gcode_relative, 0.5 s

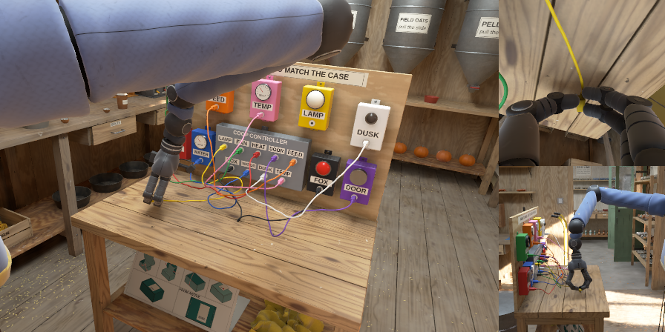R 630 27 41, -13 25 -96, -87 -50 -1, 4, tips 0 -15 159, 15 9 160, -15 13 160. Base. Camera -8 -683 542, 80 48 -37, 54 -84 8

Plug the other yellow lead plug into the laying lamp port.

G91 G1 X-67.2 Y-44.3 Z48.3 A0.0 B0.4 C-8.1 S0.0
M100 (thumb) 0.0 5.9 -4.5
M100 (index) 0.0 -4.7 -3.3
M100 (middle) 0.0 -5.0 -3.1
